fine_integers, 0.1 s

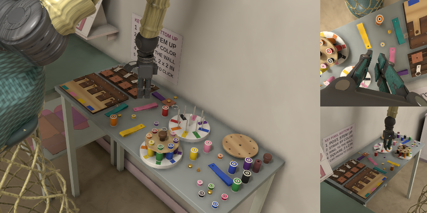R 558 -182 159, 0 1 -100, 73 68 0, 18. Base. Camera -363 -900 905, 68 46 -57, 60 -79 7
55780,-18152,15868,-12461,-28782,-67,1812,0,0,0

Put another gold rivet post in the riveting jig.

54562,-24548,15899,-13840,-28152,72,1809,20,0,-1
